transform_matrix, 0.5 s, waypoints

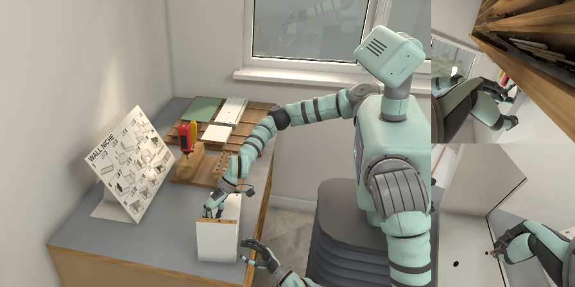R 507 80 62, 3 1 -100, 72 69 2, 2, tips 13 31 105, 20 46 106, 6 46 105. L 387 178 52, 95 10 31, -11 99 0, 40, tips 12 -13 104, 20 -65 105, 6 -65 105. Base. Camera 268 936 912, 22 -82 -52, -97 -25 -2
right matrix: -0.691 0.723 0.025 0.507 0.723 0.691 0.008 0.080 -0.012 0.024 -1.000 0.062; gripper: 0.002; thumb: 0.013 0.031 0.105; index: 0.020 0.046 0.106; middle: 0.006 0.046 0.105
left matrix: 0.304 -0.106 0.947 0.387 0.034 0.994 0.100 0.178 -0.952 0.002 0.305 0.052; gripper: 0.040; thumb: 0.012 -0.013 0.104; index: 0.020 -0.065 0.105; middle: 0.006 -0.065 0.105
base: 0.000 0.000 0.000

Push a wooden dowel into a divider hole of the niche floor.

right matrix: -0.690 0.723 -0.007 0.505 0.722 0.690 0.059 0.080 0.048 0.036 -0.998 0.056; gripper: 0.001; thumb: 0.013 0.032 0.104; index: 0.020 0.045 0.106
left matrix: 0.304 -0.106 0.947 0.387 0.035 0.994 0.100 0.178 -0.952 0.003 0.306 0.052; thumb: 0.013 -0.012 0.104; middle: 0.006 -0.065 0.106
